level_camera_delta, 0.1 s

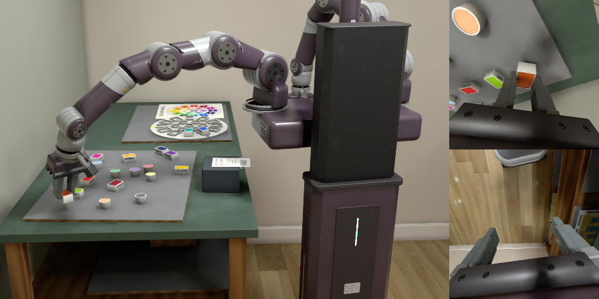R 272 560 1907, 0 100 0, -98 0 -19, 94. L -433 575 1346, -26 93 27, -74 -1 -68, 28. Base. Camera 637, 0 32 95, 100 0 0

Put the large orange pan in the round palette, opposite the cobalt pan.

R500500500500500500500 L501484500500501500495 B500500500
